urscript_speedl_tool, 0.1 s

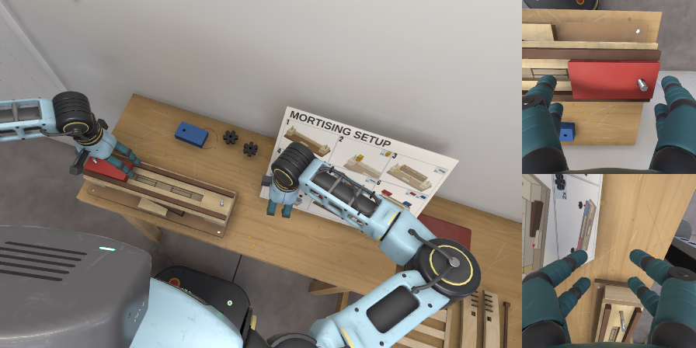R 113 826 258, 0 100 1, -14 1 -99, 45, tips 19 -31 131, 19 31 131, -19 31 131, -19 -31 131. L -322 835 354, -1 100 0, -96 -1 29, 112, tips 19 66 131, 19 -66 131, -19 -66 131, -19 66 131. Base. Camera 1757, 8 93 36, 100 -8 0

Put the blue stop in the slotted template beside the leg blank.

speedl(in_tool([0.000, 0.000, 0.000, 0.00, 0.00, 0.00]), a=5) # right
rq_move(151) # right
set_thumb([0.000, 0.000, 0.000]) # right
set_index([0.000, 0.000, 0.000]) # right
set_middle([0.000, 0.000, 0.000]) # right
set_ring([0.000, 0.000, 0.000]) # right
speedl(in_tool([-0.214, -0.123, 0.002, 0.00, 0.01, 0.10]), a=5) # left
rq_move(0) # left
set_thumb([0.000, 0.000, 0.000]) # left
set_index([0.000, 0.000, 0.000]) # left
set_middle([0.000, 0.000, 0.000]) # left
set_ring([0.000, 0.000, 0.000]) # left
set_base([0.000, 0.000, 0.00])
